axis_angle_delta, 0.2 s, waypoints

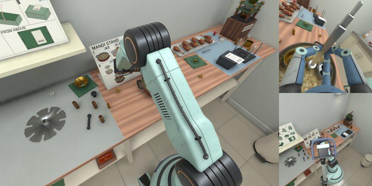R 460 -258 171, -30 -93 -22, -95 31 -1, 8, tips 0 -17 145, 5 8 143, -5 8 142. Base. Head -32 52. Camera 36 170 670, 52 -33 -79, -53 -85 0

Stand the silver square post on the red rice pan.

position: 0.0 0.0 -0.6; gripper: 2.2; thumb: 0.0 2.9 -1.8; index: -2.5 -1.9 -2.5; middle: 2.4 -1.9 -2.3
base: 0.0 0.0 0.0
